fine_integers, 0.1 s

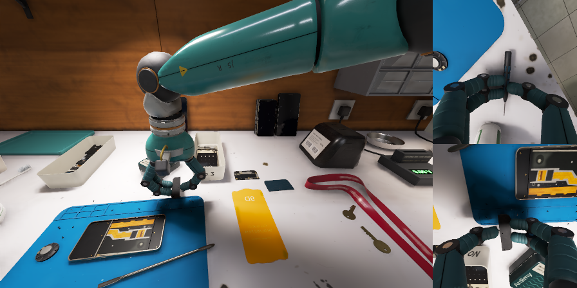R 465 86 784, 0 3 -100, -12 99 3, 16, tips 0 -18 129, 12 15 131, -12 16 131. L 298 374 756, 2 -1 -100, -76 65 -2, 2, tips 0 12 130, 12 -8 131, -12 -8 131. Base. Head -1 29. Camera 199 -1 1047, 88 -1 -48, -1 -100 0
46494,8599,78401,-1934,31348,412,1604,0,-1779,12941,1152,1503,13057,-1151,1568,13102,29763,37427,75618,-13175,28399,-208,209,0,1151,12979,1151,-774,13070,-1152,-762,13092,0,0,0,-102,4976

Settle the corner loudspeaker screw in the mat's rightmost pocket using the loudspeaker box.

46494,8605,78403,-1936,31346,412,1205,0,-1546,12841,1152,1239,12909,-1151,1449,13071,29761,37429,75622,-13177,28400,-208,12,0,710,12696,1152,-279,12774,-1151,-270,12807,6,-14,-1,-102,4946
